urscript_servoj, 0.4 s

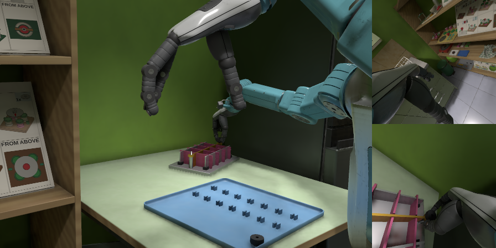R joints -41 61 81 53 53 -61 18, 123 -884 77, 0 0 -100, 13 -99 0, 16, tips 17 27 124, 15 70 126, 6 45 70. L joints 110 6 -57 90 57 -116 67, 542 5 338, -1 0 -100, -100 0 1, 96, tips 15 12 123, 21 -106 124, 4 -106 125. Torso joints 190. Base. Camera 708 470 400, -31 -93 -18, -95 31 3
servoj([-0.7214, 1.0600, 1.4059, 0.9244, 0.9218, -1.0710, 0.3171]) # right
rq_move(213) # right
set_thumb([0.017, 0.027, 0.124]) # right
set_index([0.015, 0.070, 0.126]) # right
set_middle([0.006, 0.045, 0.070]) # right
servoj([1.9259, 0.1068, -0.9957, 1.5734, 0.9875, -2.0161, 1.1729]) # left
rq_move(0) # left
set_thumb([0.015, 0.012, 0.123]) # left
set_index([0.021, -0.106, 0.124]) # left
set_middle([0.004, -0.106, 0.125]) # left
set_torso([0.190])
set_base([0.000, 0.000, 0.0000])

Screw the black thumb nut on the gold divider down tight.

rq_move(245) # right
set_thumb([-0.001, 0.035, 0.124]) # right
set_index([0.031, 0.061, 0.125]) # right
set_middle([0.006, 0.045, 0.069]) # right
